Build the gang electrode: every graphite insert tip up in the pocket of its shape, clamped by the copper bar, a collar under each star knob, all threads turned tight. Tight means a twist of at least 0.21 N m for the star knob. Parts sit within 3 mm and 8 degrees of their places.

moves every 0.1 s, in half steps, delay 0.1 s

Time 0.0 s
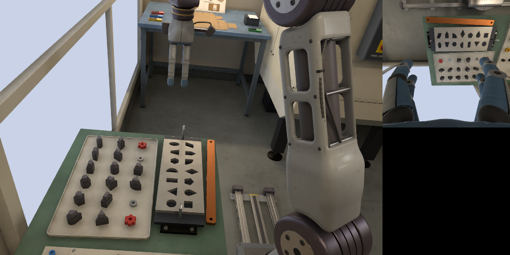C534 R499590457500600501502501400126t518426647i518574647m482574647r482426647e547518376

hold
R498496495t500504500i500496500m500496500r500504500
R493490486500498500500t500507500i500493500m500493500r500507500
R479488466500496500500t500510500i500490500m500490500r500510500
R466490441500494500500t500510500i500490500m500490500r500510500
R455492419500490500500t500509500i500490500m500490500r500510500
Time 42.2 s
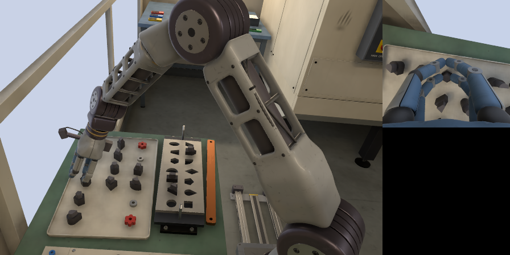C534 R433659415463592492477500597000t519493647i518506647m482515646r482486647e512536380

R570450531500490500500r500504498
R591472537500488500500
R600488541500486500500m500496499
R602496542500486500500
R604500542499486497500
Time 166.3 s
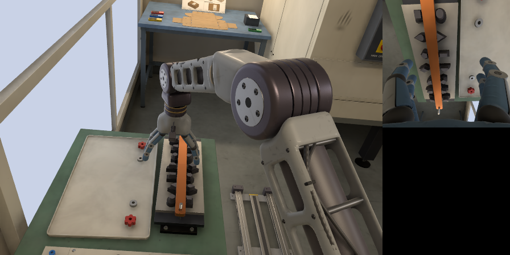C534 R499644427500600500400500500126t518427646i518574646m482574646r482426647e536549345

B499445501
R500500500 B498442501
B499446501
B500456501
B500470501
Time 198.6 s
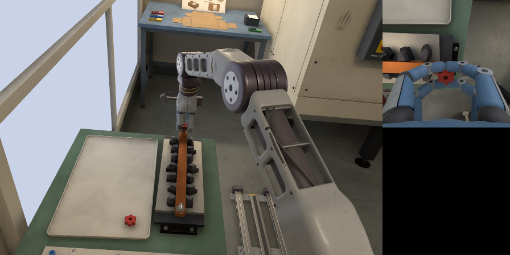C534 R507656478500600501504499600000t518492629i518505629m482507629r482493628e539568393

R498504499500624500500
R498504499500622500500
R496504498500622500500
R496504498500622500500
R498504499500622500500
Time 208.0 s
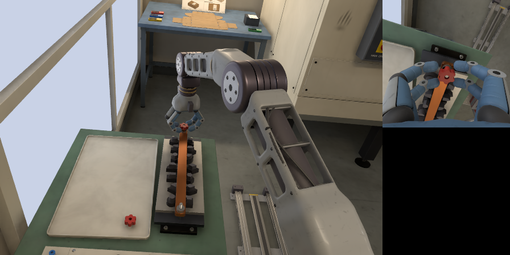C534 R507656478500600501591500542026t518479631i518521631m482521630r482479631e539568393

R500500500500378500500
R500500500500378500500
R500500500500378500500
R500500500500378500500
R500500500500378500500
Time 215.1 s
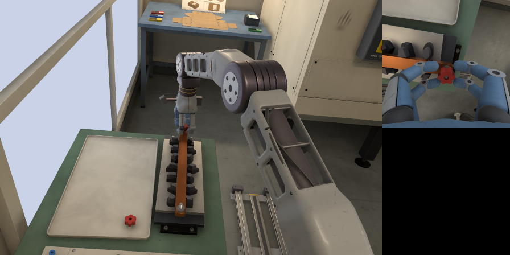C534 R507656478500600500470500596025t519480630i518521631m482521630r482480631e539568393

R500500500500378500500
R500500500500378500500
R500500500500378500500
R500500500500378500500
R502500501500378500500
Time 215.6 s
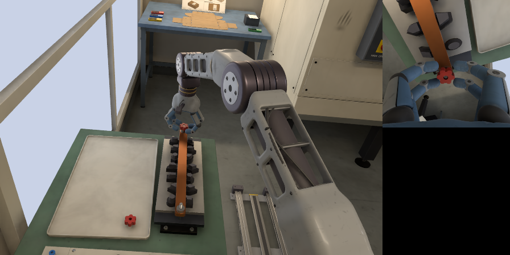C534 R507656478500600500404500528025t519480630i518521631m482521630r482480631e539568393

R502500501500378500500t500501500i500498500m500499500r500502500
R500500500500378500500t500504500i500495500m500495500r500505500
R500500500500384500500r500505500
R500500500500408500500t500504500i500495500m500495500r500505500
R500500500500438500500t500503500i500495500m500495500r500505500
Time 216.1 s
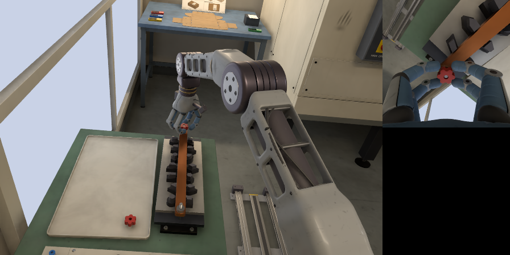C534 R508656478500600500437500422017t519483630i518516631m482517630r482484631e539568393

Ri500495500m500495500r500505500
R500500500500500500500t500503500i500495500m500495500r500505500
R500500500500526500500t500503500i500495500m500495500r500506499
R500502500500550500500t500504500i500495499m500495500r500506499
R500502500500582500500t500504500i500494499m500501500r500506499
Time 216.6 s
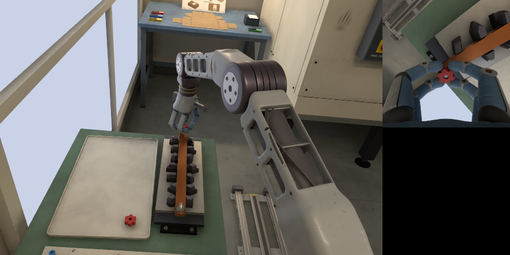C534 R508656478500600500447500415008t519487631i518511631m482511631r482489631e539569393

R500502500500606500500t499499500i500494499m500501500r500506499
R500502500500618500500r500506499
R498504499500620500500t500503498i500495497m500495498r500505497
R498504499500622500500t500509495i500488492m500487493r500512492
R500502500500622500500t500514492i500482487m500481488r500519486
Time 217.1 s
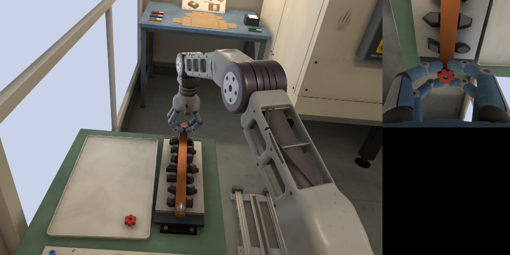C534 R507656478500600500400500490006t518487631i518509632m482512631r482491632e539568393

R500500500500620500500t500513492i500483488m500482488r500518487
R498500499500620500500i500486491
R498498499500620500500r500515490
R498498499500620500500m500482489
R498498499500620500500
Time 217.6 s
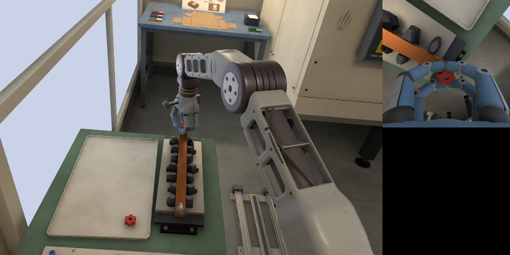C534 R508657478500600500445500584000t519491629i518504628m482509629r482496629e539569393

R498498499500622500500
R498498499500622500500
R498498499502620501500
R497498501502620501500
R497498501500620500500
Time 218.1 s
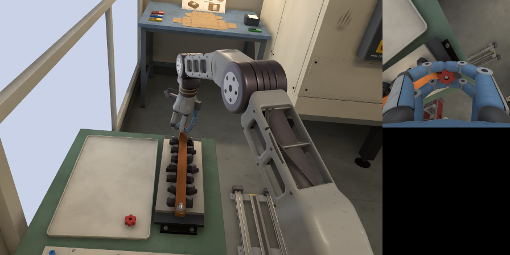C534 R508657478500600501558500582000t519492629i518504629m482509629r482496629e539568393

R497498501500620500500
R497498501500620500500
R497498501500622500500
R499498502500622500500
R500498500501620498500
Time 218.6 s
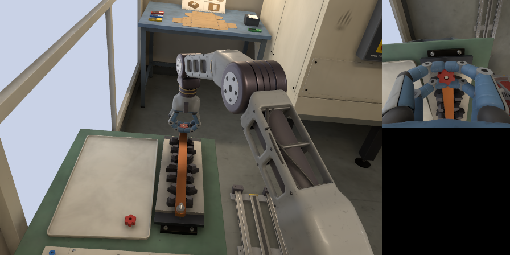C534 R507657478500600500599500486000t519492629i518504629m482509629r482496629e539568393

R500498500501616498500
R498498499500596500500
R499498502500570500500
R499498502500538500500i500487492m500482487r500514490
hold
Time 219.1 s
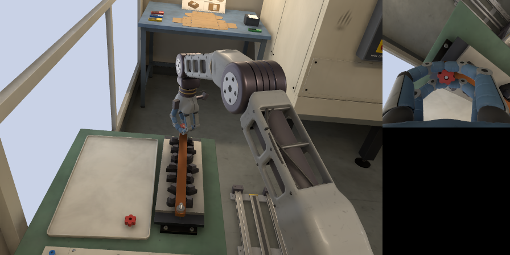C534 R508657478501600501556500417000t519492629i518504629m482509629r482496629e539569393

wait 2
R500498500500498500500t500506496i500493496m500490494r500507495
R500496500t500500501i500499500m500499500r500501500
R500496500500496500500t500499500i500501500m500500501r500499500
R499498502500494500500m500500499
R500500500500492500500t500499499i500500499m500500499r500500499
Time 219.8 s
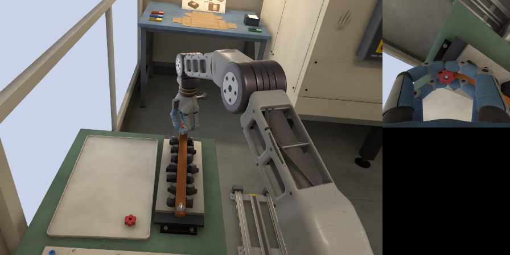C534 R508657478501600501555500417000t519490630i518506630m482510630r482494630e539568393

R500500500500490500500i500500499m500500499r500500499
R500498500500478500500t500495500i500504499m500504499r500495499
R500498500500460500500t500490501i500512500m500509500r500487499
R500498500500428500500t500489500i500516500m500513500r500483499
R498500499500400500500t500494500m500508501r500486500
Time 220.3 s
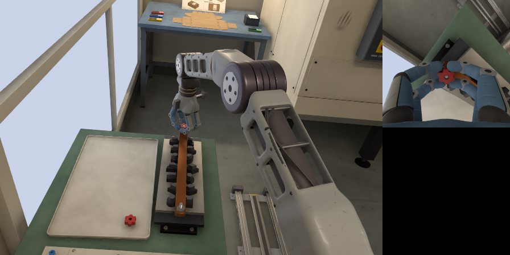C534 R508657478500600501569500428010t519485630i518511629m482514629r482489629e539568393

R498502499500388500500t500499500i500505501m500502501r500495501
R500502500500384500500i500500501r500501501
R500500500500384500500i500498501
R500500500500384500500
R500500500500384500500
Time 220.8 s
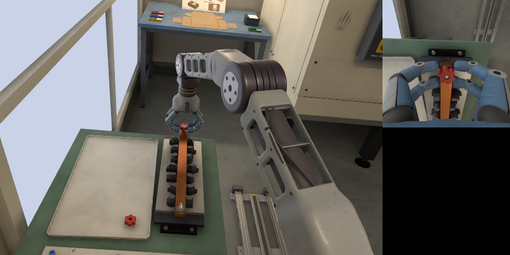C534 R507657478500600501600500507026t519479630i518522630m482521630r482478630e539568393

R500500500500384500500
R500500500500384500500
R500500500500384500500
R500500500500384500500
R500500500500384500500
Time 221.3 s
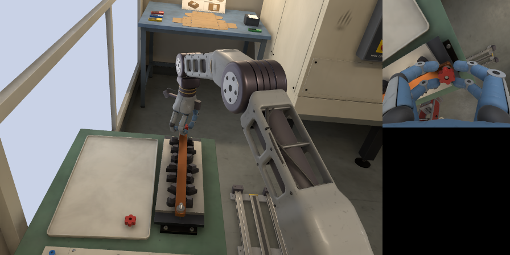C534 R507657478500600501534499594025t519480630i518521631m482520630r482480630e539568393

R500500500500384500500
R500500500500388500500
R501500498500410500500
R501500498500438500500i500498500m500498500r500501500
R500500500500468500500t500504500i500495500m500495500r500505500
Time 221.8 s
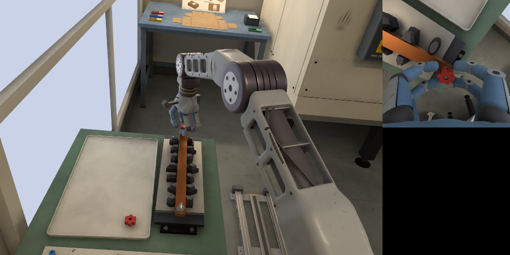C534 R507657478500600501441499581025t519480630i518521631m482520630r482480630e539568393

Ri500495500
Rt500504500i500495500m500495500
Rt500503500i500495500m500495500r500505500
Rt500503500i500495500m500495500
Rt500503500i500495500m500495500r500505500
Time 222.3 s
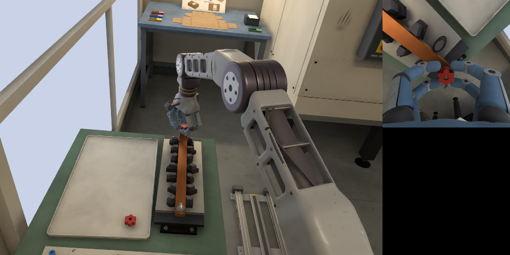C534 R507657478500600501431499572014t519484630i518515631m482514631r482485630e539568393

Rt500503500i500495500m500495500r500505500
Rt500504500i500495500m500495500r500505500
Rt500504500i500495500m500495500r500505500
Rt500504500i500495500m500500499r500502500
Rt500504500i500500499m500500499r500500499
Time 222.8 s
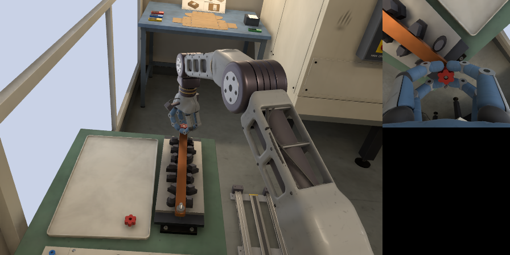C534 R507657478500600501431499572003t519489631i518508631m482509632r482490631e539568393

Rt499500500i500498499m500498499r500502499
R500500500t500504497i500491494m500489495r500510495
Rt500508493i500483489m500482489r500517490
Rt500512491i500479485m500479485r500521486
R501498498500504500500i500481486m500480486
R501498498500522500500t500510493i500483488m500481487r500519487
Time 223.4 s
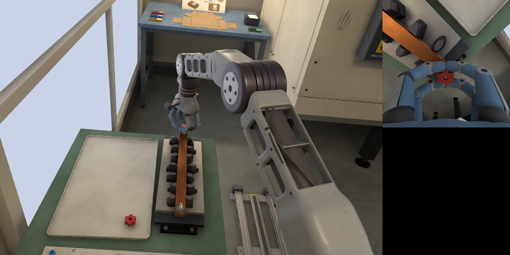C534 R507657478500600500431499572000t519493629i518504630m482507630r482492630e539568393

R500498500500548500500
R500498500500580500500r500518488
R500498500500606500500
R501498498500618500500t499509494i500485489m500482488r500516489
R499498497500620500500t499510493i500483488m500481487r500518488
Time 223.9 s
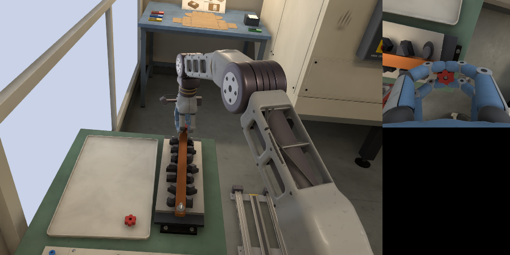C534 R507657478500600501488499599000t519493629i518504630m482507630r482493630e539569393

R498498499500620500500
R498498499500620500500t500510493
R498498499500620500500
R498498499500620500500
R498498499500620500500
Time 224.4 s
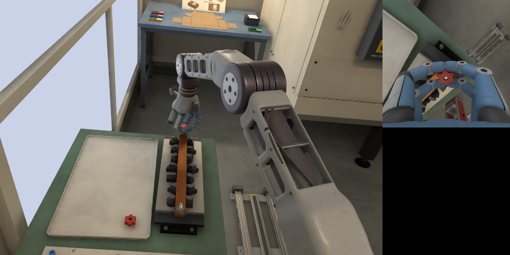C534 R507657478500600501575499567000t518493629i518504630m482508630r482493630e539569393

R498500499502616501500
R498498499502600501500
R498498499500576500500
R496498498500544500500
hold
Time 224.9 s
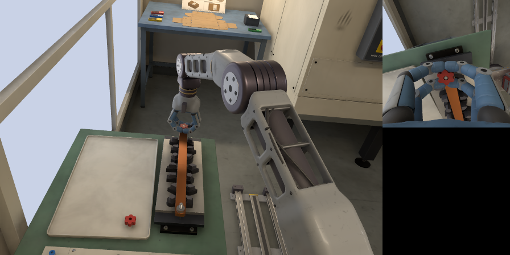C534 R508657478500600501598500481000t518493629i518504630m482508630r482493630e539569393

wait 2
Rt500505497i500491495m500489494r500509495
Rt500499500i500499500m500499500r500501500
Ri500501500m500499500r500499500
Rm500500499
Rt500500499i500500499m500500499
Rt500499499i500500499m500500499r500499499
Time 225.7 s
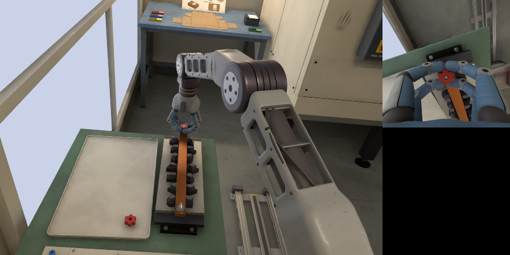C534 R508657478500600501596500473000t518491630i518506631m482510631r482492631e539568393

Rt500495500i500504499m500504500r500495500
R498500499t500490500i500512499m500508499r500490499
Rt500486501i500517499m500513499r500485500
Ri500519499m500511500r500486500
Rt500496501i500512500m500506500r500493501
Ri500502501
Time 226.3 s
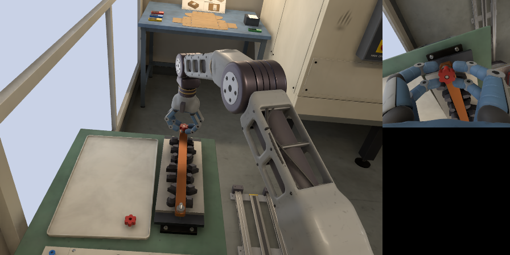C534 R507657478500600501596500474029t518477630i518522629m482521630r482479630e539568393

Ri500497501
Ri500496501r500501500
hold
R500498500
R500490500
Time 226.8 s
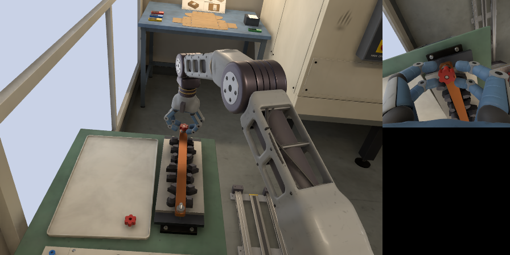C534 R507657478500600501596500474030t518477631i518524630m482523630r482477630e539568393

R500476500
R496466490500488500500
R490462468500466500500
R479466442500438500500
R471476419500414500500
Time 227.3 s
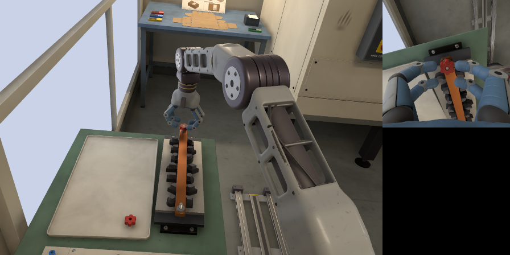C534 R507652477500600501598500480030t518477631i518523630m482523630r482477630e539563390

R466490404498400499500t500503500i500497500m500497500r500503500
R466496399498396499500t500501499i500497499m500497499r500503499
R466500399500394500500t500505497i500490496m500491496r500510496
R466500399500394500500t500501500i500499500m500499500r500501500
R466500399498394499500t500503499i500495499m500495499r500505499
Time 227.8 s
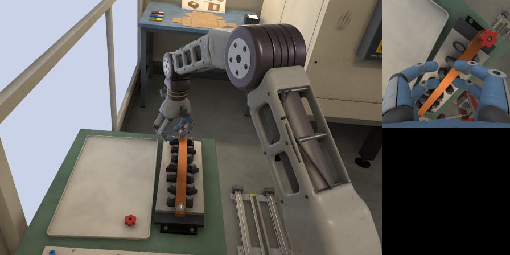C534 R498648452500600501576499565024t518479630i518519629m482519629r482480629e536544375

R465498401498394499500t500499501i500503502m500503502r500497502
R465498401497394501500t500499501m500502502
R465500401497394501500
R465500401498394499500i500502501
R466498399500392500500
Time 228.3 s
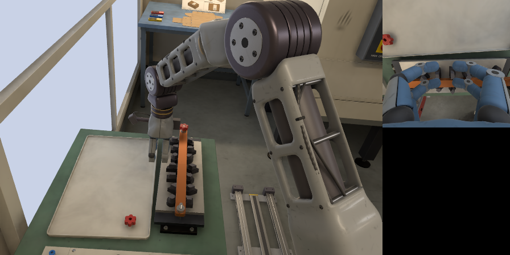C534 R489648425500600500490500599023t518480630i518519630m482519630r482481630e533533360

R465498401499392502500
R467500402498394499500
R467508402498398499500
R467518407499400502500
R472536420499414502500
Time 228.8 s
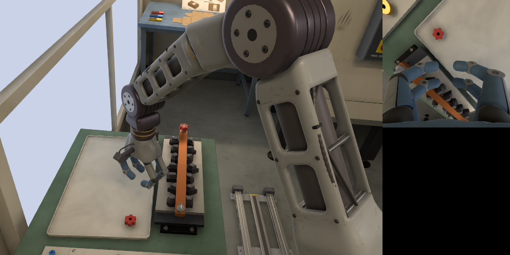C534 R480648399500600500413500548024t518480631i518520631m482520631r482480630e530526346

R479552440500434500500
R486564460498458499500
R494566478498476499500
R497556490500490500500
R499540497
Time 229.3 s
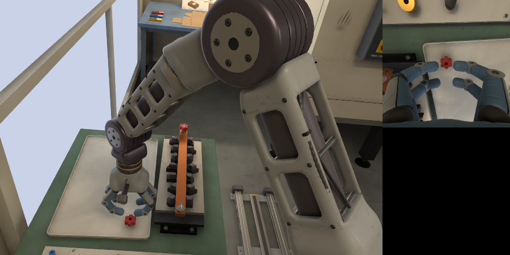C534 R475660385500600500400500499024t518480631i518520631m482520631r482480630e523529344

R500522500
R500512500
R500504500
R500502500
hold
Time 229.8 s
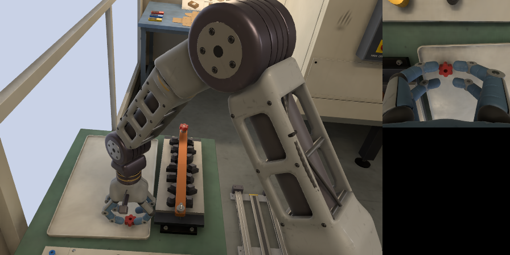C534 R475668385500600500400500496024t518480631i518520631m482520631r482480630e520532346

hold
R502506501
R502512501
R502518501
R503522499
R500520500
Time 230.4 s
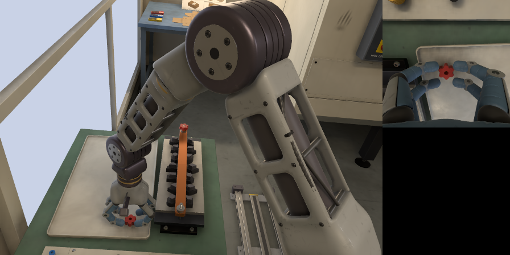C534 R475671385500600500400500496024t518480631i518520631m482520631r482480630e519533347

R500512500t500503500i500498500m500498500r500501500
R500504500t500506500i500495500m500495500r500504500
Rm500495500
Rt500504500i500495500m500495500r500504501
Rt500503500i500495500m500495500r500504501
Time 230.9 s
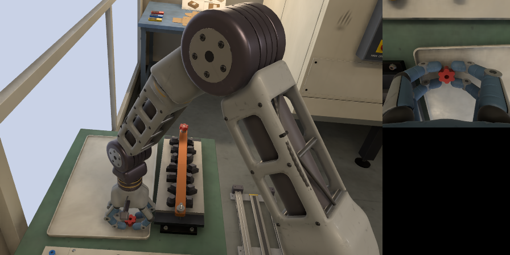C534 R475673385500600500400500496014t518485631i518516631m482515631r482484630e518534349

Ri500495500m500495500r500505500
Rt500503500i500495500m500495500r500505500
Rt500503500i500495500m500495500r500505500
Rt500504500i500495500m500495500r500505500
Rt500504500i500495500m500495500r500505500
